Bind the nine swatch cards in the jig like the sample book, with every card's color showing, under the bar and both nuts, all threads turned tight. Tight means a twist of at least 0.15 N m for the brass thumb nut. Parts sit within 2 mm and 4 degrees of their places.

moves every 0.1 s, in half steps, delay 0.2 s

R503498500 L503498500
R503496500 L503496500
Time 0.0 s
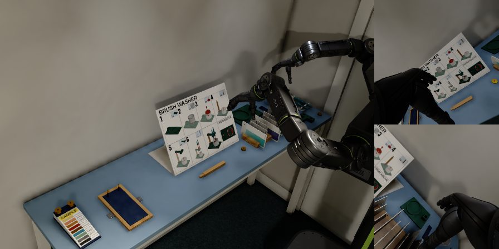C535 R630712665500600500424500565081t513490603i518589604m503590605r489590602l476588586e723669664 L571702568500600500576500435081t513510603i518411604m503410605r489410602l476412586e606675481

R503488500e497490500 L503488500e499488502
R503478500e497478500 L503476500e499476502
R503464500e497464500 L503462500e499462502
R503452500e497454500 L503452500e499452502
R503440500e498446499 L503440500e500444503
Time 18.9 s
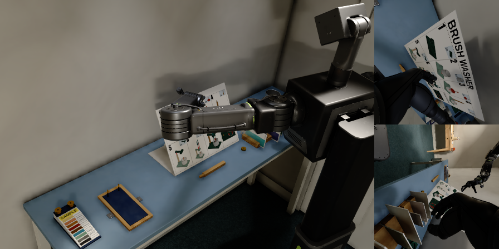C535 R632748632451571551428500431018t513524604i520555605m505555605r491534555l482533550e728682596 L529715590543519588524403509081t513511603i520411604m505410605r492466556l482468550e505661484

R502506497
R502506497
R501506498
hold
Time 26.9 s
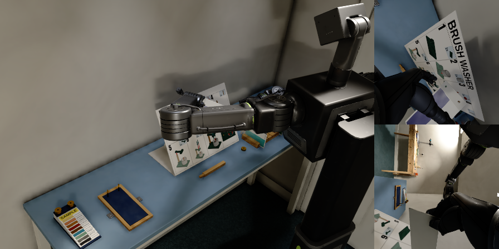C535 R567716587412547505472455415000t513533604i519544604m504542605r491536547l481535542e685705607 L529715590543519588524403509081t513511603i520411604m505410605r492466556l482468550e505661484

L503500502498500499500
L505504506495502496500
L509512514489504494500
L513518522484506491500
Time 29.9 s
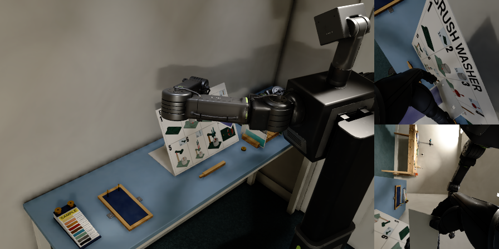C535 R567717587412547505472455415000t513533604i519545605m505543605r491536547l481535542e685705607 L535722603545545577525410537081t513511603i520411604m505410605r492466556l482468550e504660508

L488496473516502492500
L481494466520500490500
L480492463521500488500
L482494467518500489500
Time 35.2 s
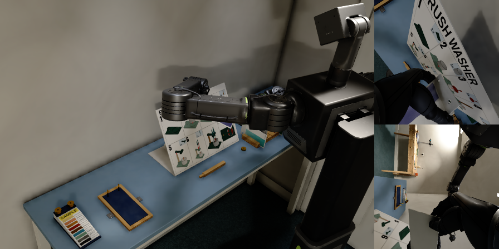C535 R567717587412546505472455415002t513531604i519547605m505545605r491536547l481535542e685705607 L537722605551542576527409532074t513505604i520417605m506420605r492466549l482466544e504661509

Rr500498505l500499503
Rt500497500i501504500r500499504l501499505
Rl501499505
Rr500500502
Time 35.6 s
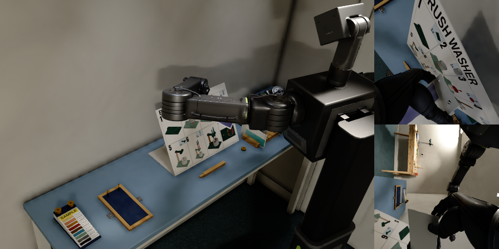C535 R567717587412546505472455415016t513525604i519554605m505554605r491534550l481534545e685705607 L537722605551542576527409532074t512505604i520417605m506420605r492466549l482466544e504661509

hold
Rr500500502l500500501
Rl500500501
R504498498r500500502
R507496498
R517490498
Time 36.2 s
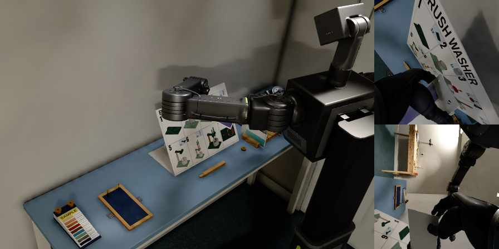C535 R567717587412546505472455415019t513524604i520555605m505555605r491534554l482533550e685705607 L537722605551542576527409532074t512505604i520417605m506420605r492466549l482466544e504661509

R531484498r500500501 Lt502491501i499507501r500499499
R552480507 L498500493499500502500
R574482518502502497500 L492504484496500502500
R596488539505506494500 L478514463494502505500
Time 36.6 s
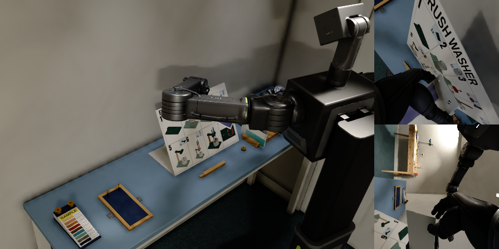C535 R570715587412547505472455415019t513524604i520555605m505555605r491534555l482533550e687704607 L537722605551542576527409532073t513505604i520417605m506420605r492465549l482466544e504661509

R611496558507510490500 L461526441490502507500
R623506576507512488500 L440538413486502512500
R629512588508514486500 L424548391481504516500
R631518595509514484500 L414556378478504519500
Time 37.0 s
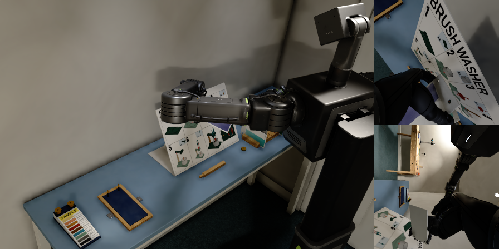C535 R586713594414550510467459415019t513524604i520555605m505555605r491534555l482533550e702699606 L532725598550546573530411536073t513505604i520417605m506421605r492465548l482466544e504661506

R631522598510514483500 L410558373477504518500
R627532600512516481500 L408558372477504518500
R625544600510518480500 L407558371477504518500
R617558600511520478500 L406558372476504519500
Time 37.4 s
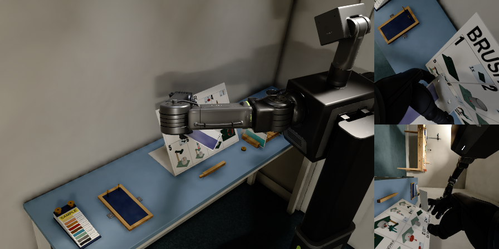C535 R608717611420556519456467416019t513524604i520555605m505555605r491534555l482533550e719689601 L518735578546559566539420545073t514505604i520417605m506421605r492465548l482466544e504662492

R613568602513520480500 L404558374474506521500t500491501
R611574603514520478500 L397552381471506526500
R611576603514522478500 L390548386467506528500
R609578601514522475500 L382540394460508533500e498496499
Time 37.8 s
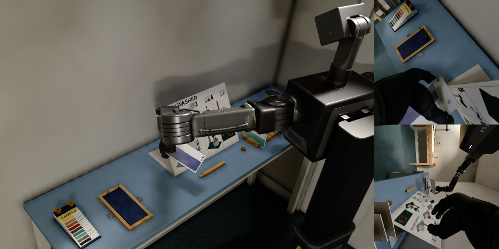C535 R627727628429563531444478420019t513524604i520555605m505555605r491534555l482533550e728680596 L501745557541572556549431554073t513505604i520417605m506421605r492465548l482466544e506662480

R607580597512522477500 L375536400455508537500
R595582586511520478500 L368530406450510540500
R581582573510516483500 L368530409450510540500
R556580549508512486500 L376534415453508540500
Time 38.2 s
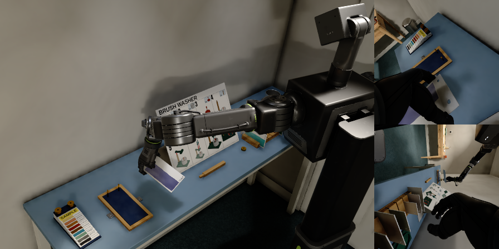C535 R645740646442569544433491426019t513524604i520555605m505555605r491534555l482533550e730679595 L481753538528589536562455564073t513505604i520417605m506421605r492465548l482466544e506662477

R534572531 L389538425458508536500
R518558513 L416546442468506529500
R508540506 L441548461479504522500
R504522501 L468544479488502513500
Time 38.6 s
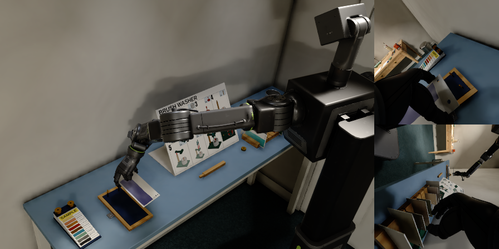C535 R655753654450571550429499430019t513524604i520555605m505555605r491534555l482533550e727684596 L460759523510599509571486569073t513505604i519417605m506421605r492465548l482466544e505665484

L488536493
L497524500
L502514501
Lt499491501
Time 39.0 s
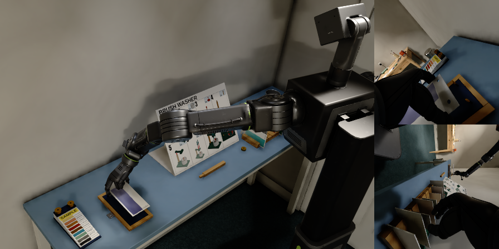C535 R655757655450571550428499430019t513524604i520555605m505555605r491534555l482533550e725687596 L454766519503600502573496568073t513505604i519417605m506421605r492465548l482466544e505669491

hold
hold
hold
L501498498
